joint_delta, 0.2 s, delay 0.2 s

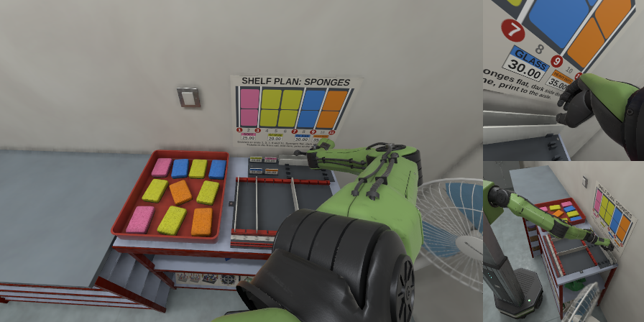R joints -36 73 70 -52 122, 249 -800 104, 3 -49 -87, 8 -87 49, 14, tips 14 32 124, 24 61 125, 6 61 125, -10 40 66. Torso joints 814. Base. Head -49 46. Camera 103 -61 716, 46 -52 -72, -75 -66 0

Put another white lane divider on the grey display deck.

R420551509647482499t500500500m500500500r500500500 B500500500 E500500
